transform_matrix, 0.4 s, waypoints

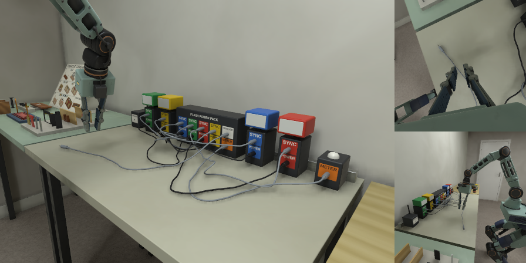R 482 231 103, 6 42 -91, 99 -14 0, 22. Base. Camera 115 -565 312, 71 65 -27, 68 -74 2
matrix: 0.123 0.991 0.056 0.482 0.898 -0.135 0.418 0.231 0.422 -0.001 -0.907 0.103; gripper: 0.022
base: 0.000 0.000 0.000

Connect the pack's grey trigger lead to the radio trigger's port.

matrix: -0.274 0.953 -0.130 0.434 0.865 0.303 0.399 0.347 0.420 -0.003 -0.908 0.062
